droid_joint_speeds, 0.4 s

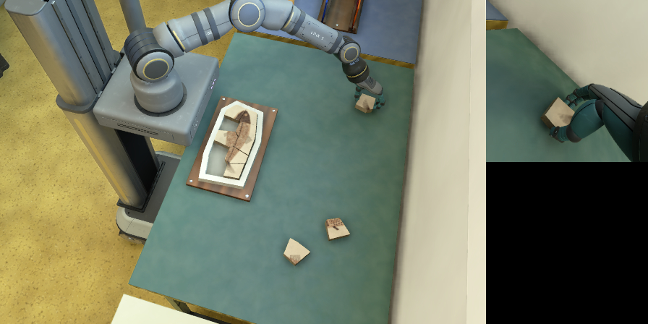R joints -41 71 -30 56 4 27 44, 643 231 24, 0 0 -100, 99 -16 0, 44, tips 13 12 104, 20 68 105, 5 70 105. Torso joints 568. Base. Camera 483 -627 1025, -13 47 -87, 96 27 0

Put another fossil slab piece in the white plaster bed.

[0.16, -0.77, 0.33, 0.99, -0.11, -0.50, -0.67, 0.63, 0.000, 0.000, 0.000, 0.000, 0.000, 0.000, 0.000, 0.000, 0.000, 0.000, 0.000, 0.000, 0.000]
